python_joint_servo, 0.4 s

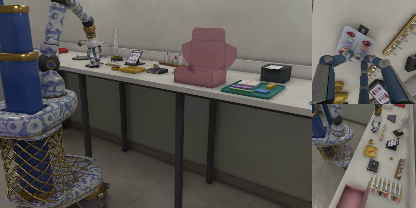R joints 44 13 43 110 -17 51 30, 496 -67 843, 18 -8 -98, 90 -39 20, 19, tips 0 -36 147, 7 4 147, -7 4 147. Torso joints 331. Base. Camera -1297 -922 1153, 92 24 -30, 24 -97 -1
arm.servo_j([0.771, 0.223, 0.743, 1.916, -0.289, 0.888, 0.522])
arm.gripper.move(0.019)
arm.move_thumb(0.000, -0.036, 0.147)
arm.move_index(0.007, 0.004, 0.147)
arm.move_middle(-0.007, 0.004, 0.147)
torso.move(0.331)
base.move(0.000, 0.000, 0.000)

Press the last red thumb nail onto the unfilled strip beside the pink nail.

arm.servo_j([0.785, 0.199, 0.746, 1.934, -0.268, 0.884, 0.504])
arm.gripper.move(0.018)
